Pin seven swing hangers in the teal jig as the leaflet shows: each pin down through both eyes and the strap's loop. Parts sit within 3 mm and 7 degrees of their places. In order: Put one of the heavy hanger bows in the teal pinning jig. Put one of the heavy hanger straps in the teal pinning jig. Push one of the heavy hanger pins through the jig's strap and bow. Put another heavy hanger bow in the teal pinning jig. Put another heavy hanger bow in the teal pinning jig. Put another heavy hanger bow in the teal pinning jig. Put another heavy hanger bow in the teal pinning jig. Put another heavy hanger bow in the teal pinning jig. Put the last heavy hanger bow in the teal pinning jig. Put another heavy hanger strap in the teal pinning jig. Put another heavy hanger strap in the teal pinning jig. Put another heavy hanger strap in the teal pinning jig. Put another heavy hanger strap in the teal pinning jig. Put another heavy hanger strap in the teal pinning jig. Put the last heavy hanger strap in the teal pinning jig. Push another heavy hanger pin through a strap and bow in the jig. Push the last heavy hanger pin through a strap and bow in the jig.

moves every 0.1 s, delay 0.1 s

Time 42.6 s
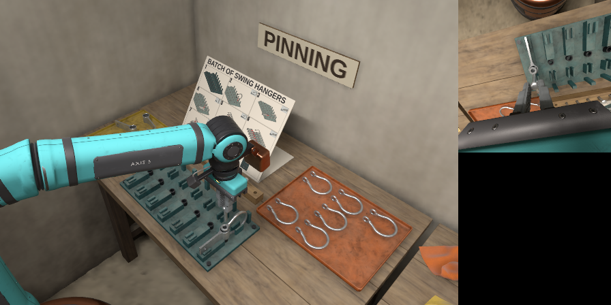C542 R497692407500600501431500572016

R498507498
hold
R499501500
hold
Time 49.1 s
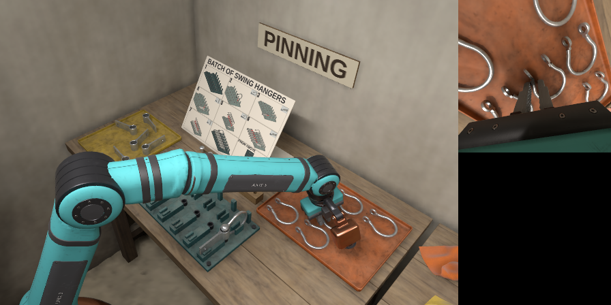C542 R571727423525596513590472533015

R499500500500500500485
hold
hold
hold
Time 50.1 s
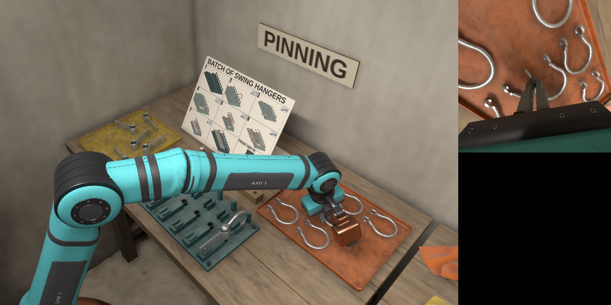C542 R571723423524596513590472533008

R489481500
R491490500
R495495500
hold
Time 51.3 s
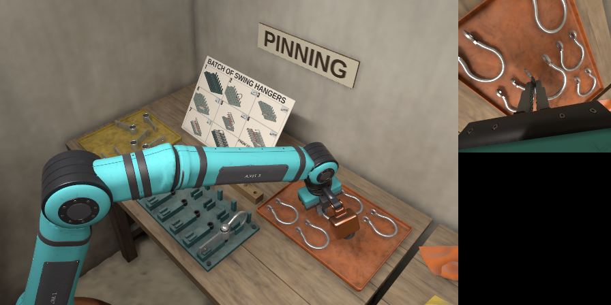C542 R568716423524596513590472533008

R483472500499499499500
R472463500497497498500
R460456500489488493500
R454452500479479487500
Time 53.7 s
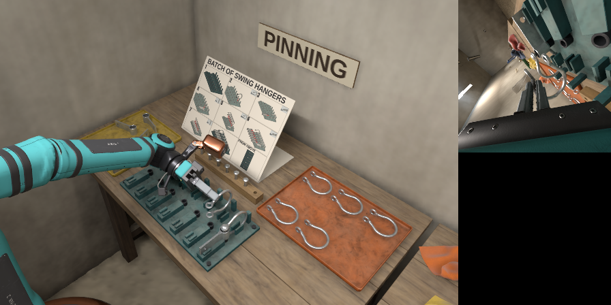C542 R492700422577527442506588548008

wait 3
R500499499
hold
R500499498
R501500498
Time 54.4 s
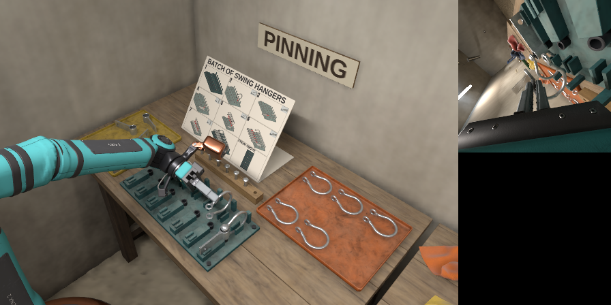C542 R492701422576527441506587548008

hold
hold
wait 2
R499502499
R499506499500499499500
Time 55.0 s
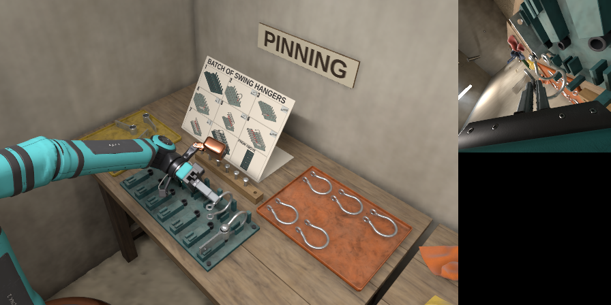C542 R492702421576527441506587548008

R499510499
R499512499
R499512499500500500500
R499512499
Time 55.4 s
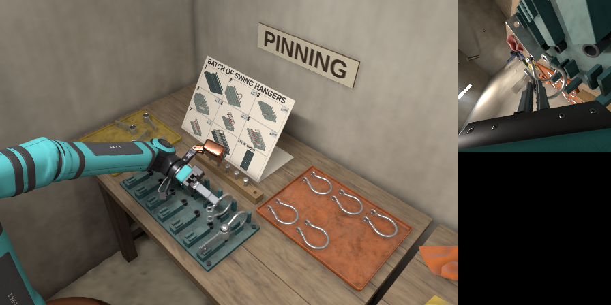C542 R492705421577526442506587548008

R500511499
R500510499
hold
hold
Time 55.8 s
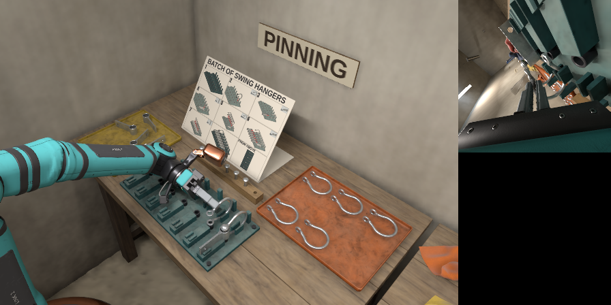C542 R492709421577527442506587548008

R499500499
hold
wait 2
R500499499500500500514
R500499499500500500507
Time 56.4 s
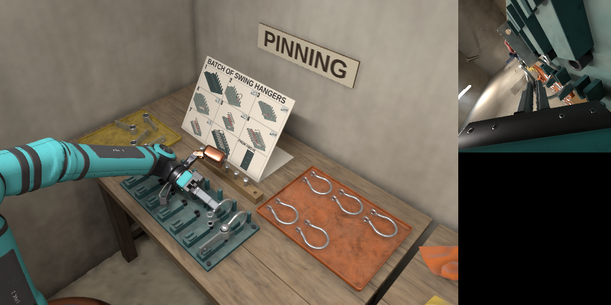C542 R492710421577527442506587548008

hold
hold
R499499500
R495497502
R490495506
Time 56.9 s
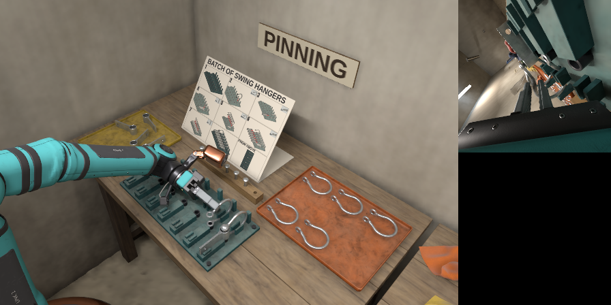C542 R492710421577527442506587548015

R486487509
R487480511501500500500
R497477511503500500500
R512479511507501499500
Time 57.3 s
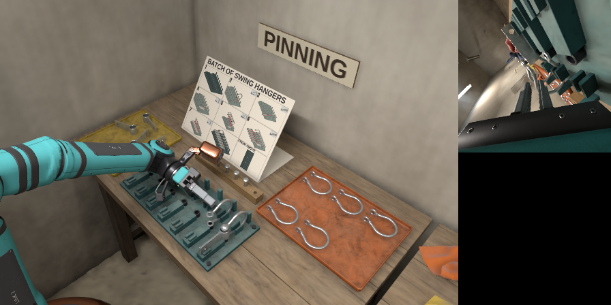C542 R488707424577527442506587548015

R530489513519504498500
R543498517532508497500
R550505520544512497500
R552508521551516498500
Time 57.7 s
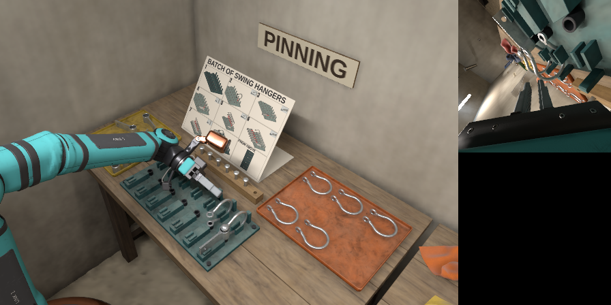C542 R495702428575535444509578562015

R552509521555520499500
R551508521556524500500
R551509521555527502500
R551508521553530504500
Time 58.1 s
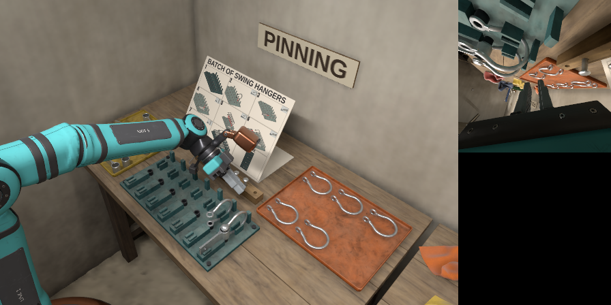C542 R510705435567560456523539589015

R551508521550533507500
R551508522548535510500
R551508522546536513500
R553508522543537515500
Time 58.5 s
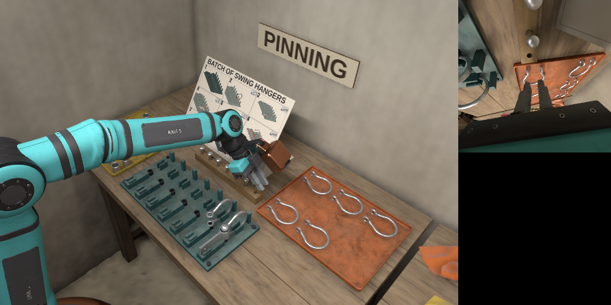C542 R528709443548585481558484580015

R559508524538535516500
R564510526531530516500
R565510526520520511500
R559510524
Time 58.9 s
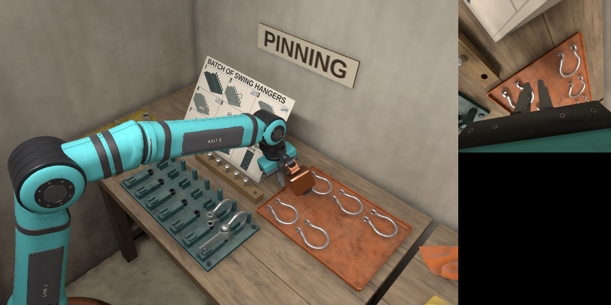C542 R544712449532595504585470544015

R546509519
R532509513
R518509507
R508507503
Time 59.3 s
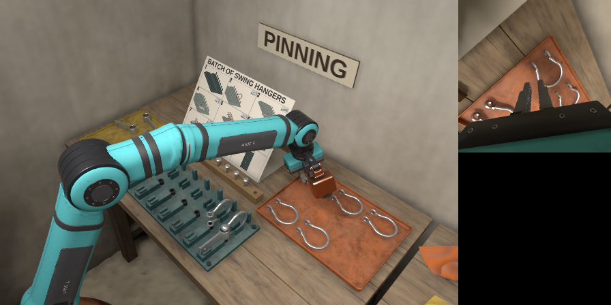C542 R563716458525596512592472529015

R502506501
hold
R499501500
R499500500
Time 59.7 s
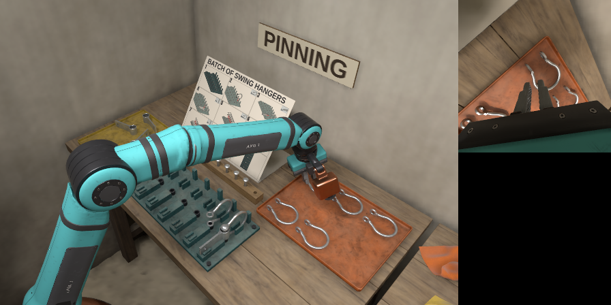C542 R566718458525596512592472529015

hold
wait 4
R499498500
R498498501
hold
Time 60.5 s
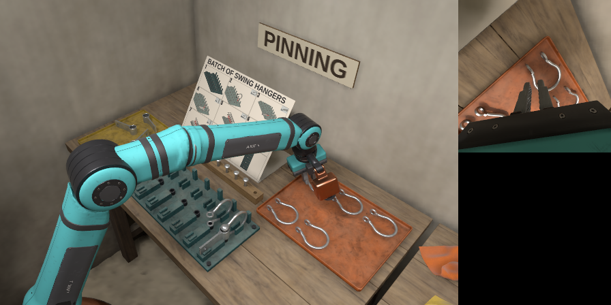C542 R566719458526596512592472529015

hold
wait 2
R501503500
R502509501501500501500
R504515502
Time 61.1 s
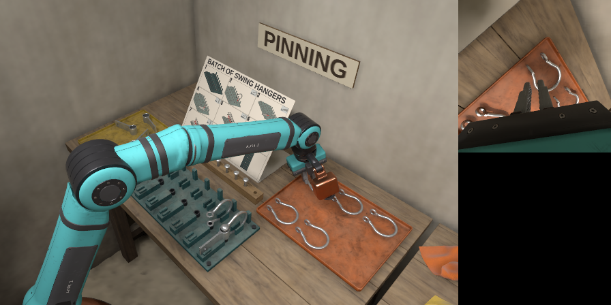C542 R565719459526596512592472529015

R504519502
R504517502
R503513501
hold
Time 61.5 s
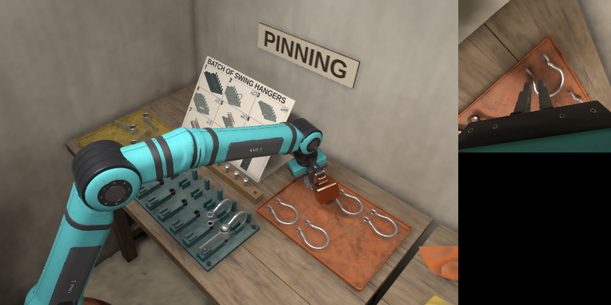C542 R567725460525596513592473529015

R500502500
R499500500
R499499500500500499485
hold
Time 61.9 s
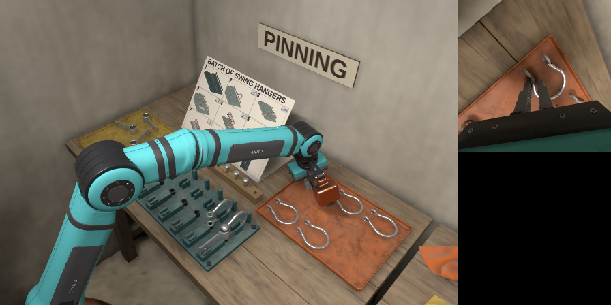C542 R568727460525596513592473529015

hold
hold
R499498500
R499493500
R499486500
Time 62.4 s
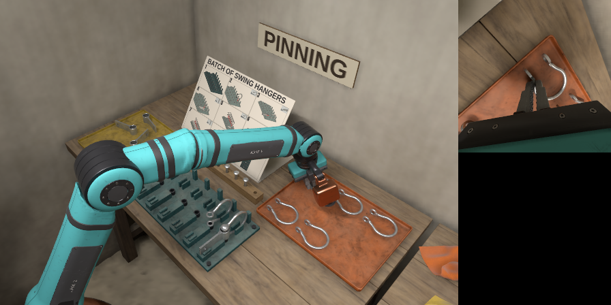C542 R568727460525596513592472529008

R498475499500500500500
R496468498
R492469497
R488477496
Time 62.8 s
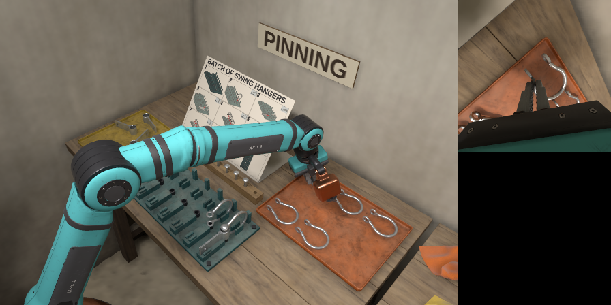C542 R567719459525596513592472529008

R490486497
R493492498
hold
hold
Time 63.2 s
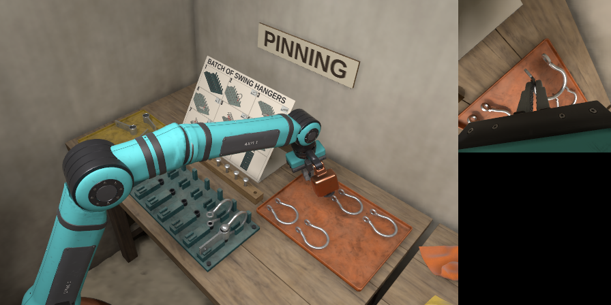C542 R564715459525596513592472529008

hold
R498492499
R494485498
R481475494
R467467490497497498500
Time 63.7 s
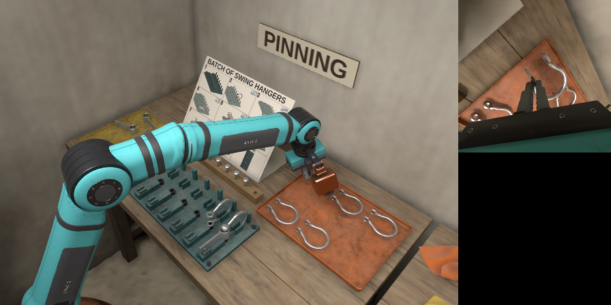C542 R563713458525596513592472529008

R454461486489488493500
R447458484479478487500
R446462483469470484500
R448466484462465483500
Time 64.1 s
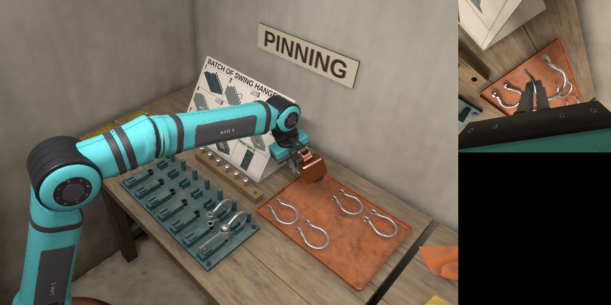C542 R549701454532595504584470546008

R449471484456463485500
R449475484453464487500
R448480484451465490500
R447485483450468492500
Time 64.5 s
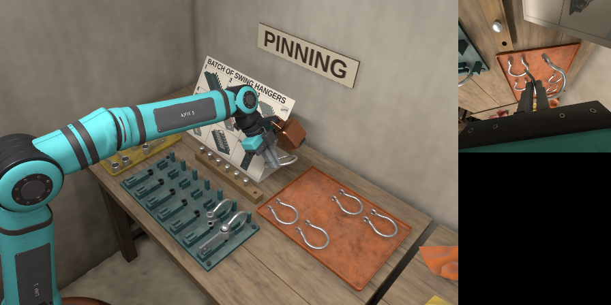C542 R535693449549585481557486581008

R446491483448470496500
R445495483446473498500
R445499483444476501500
R444502482444480502500
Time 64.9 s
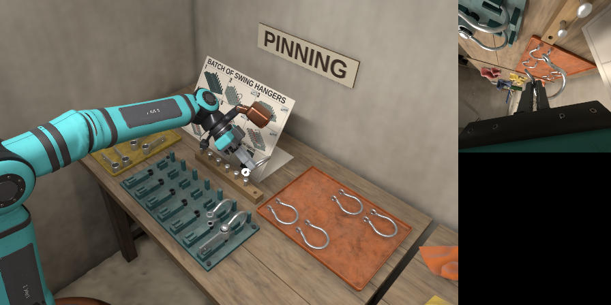C542 R516690443567559456522541588008

R438506480448485503500
R433510479456490503500
R433513479470494502500
R439516480
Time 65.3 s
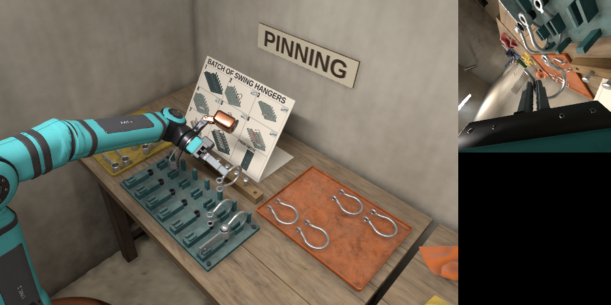C542 R496692437575531442508583555008

R455519485
R472521489499501501500
R486519494
R494514497
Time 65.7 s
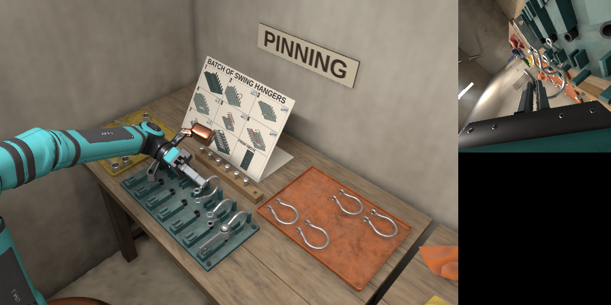C542 R482698433576526441506588547008

R497508498
R499504499
hold
hold
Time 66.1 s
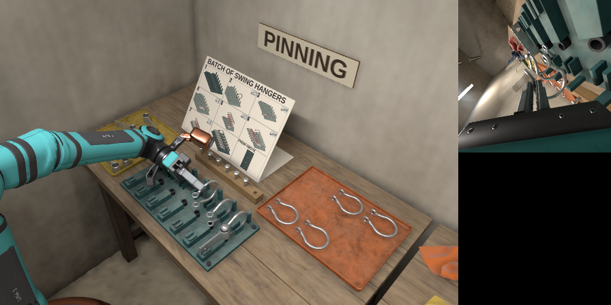C542 R481702433576527441506588548008

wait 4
R500499498
hold
hold
hold
R500502499
R500506499501500500500
R500510499
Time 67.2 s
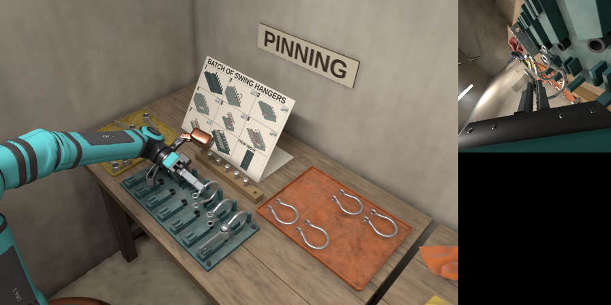C542 R481702432576527441506588548008

R500511499
R500512499
R500512499
R500511499
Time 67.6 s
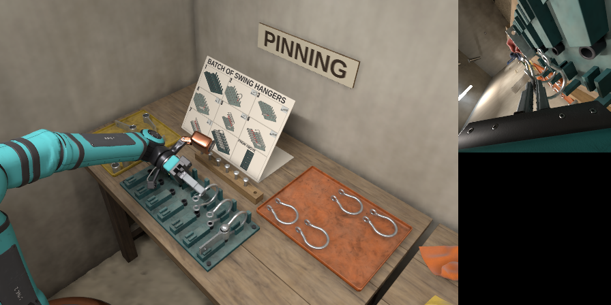C542 R481706432576528441506587548008

R500509499
hold
R499502499
hold
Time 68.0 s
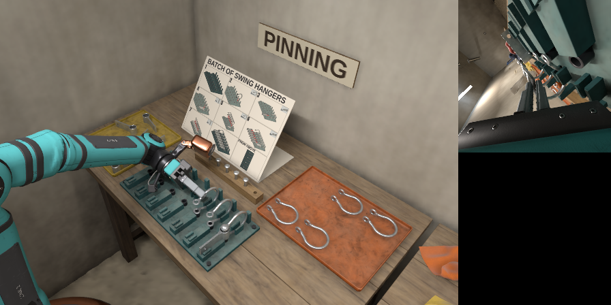C542 R481709432576528441506587548008

hold
R500499499
hold
R500499499500500500514
R500499499500500500507
hold
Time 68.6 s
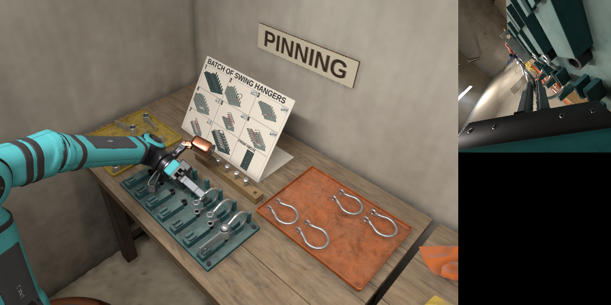C542 R481710432576528441506587548009

hold
R497498500
R493497504
R489491507
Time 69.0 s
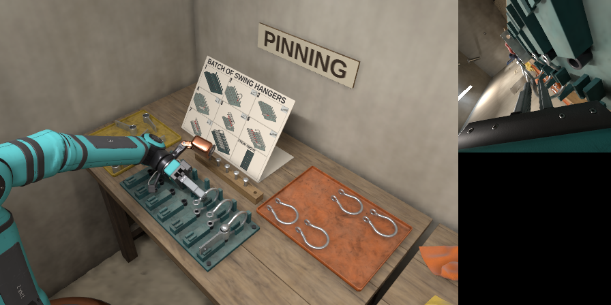C542 R481710433576528441506587548015

R486483510
R492474509
R504468505502500500500
R524471502508501499500
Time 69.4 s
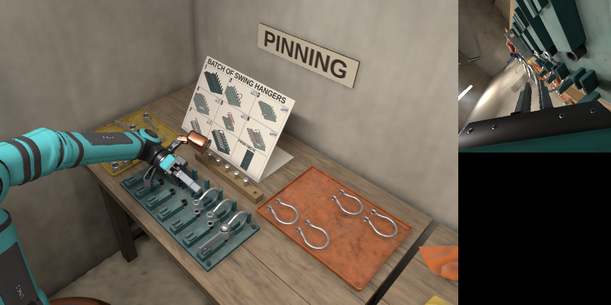C542 R478707435576528441506587548015

R545480500517503498500
R561490499529507497500
R570496499541511497500
R573498498550515497500
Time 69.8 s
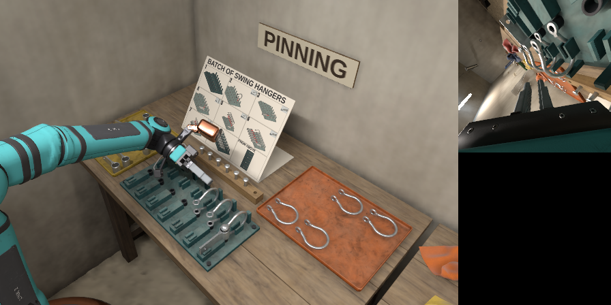C542 R489699436574536443509579561015

R573498498554519498500
R573499499555523499500
R573499500554527501500
R573500501553530503500
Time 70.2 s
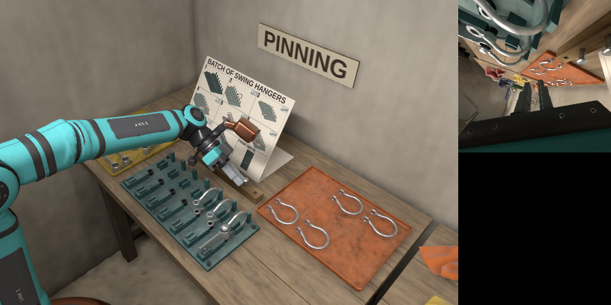C542 R512699436565563457525535590015

R572500500551532506500
R572503500549534509500
R572506500546536512500
R573510500542537514500
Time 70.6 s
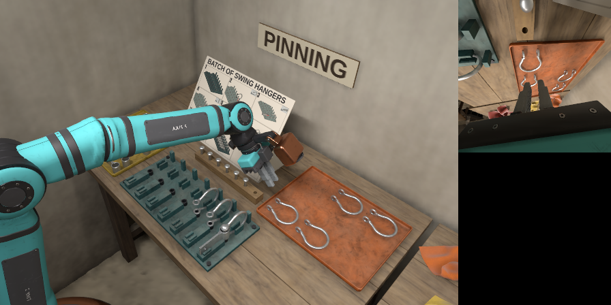C542 R535700437548585481556487581015

R574514500538536516500
R575518500531530514500
R576522499521520511500
R571525499512511506500
